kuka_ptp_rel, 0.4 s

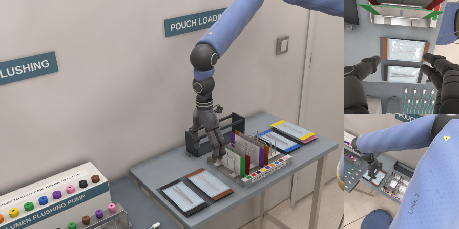R joints 103 18 -120 111 -62 3 18, 650 -6 153, -2 -1 -100, -96 29 1, 94, tips 0 -59 177, 15 57 178, -15 57 178. Torso joints 858. Base. Camera 21 936 859, 57 -69 -44, -79 -61 -6

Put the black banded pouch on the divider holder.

PTP_REL {A1 0.88, A2 -7.14, A3 -1.21, A4 -5.75, A5 2.56, A6 3.32, A7 -25.39}
GRIP(94.6)
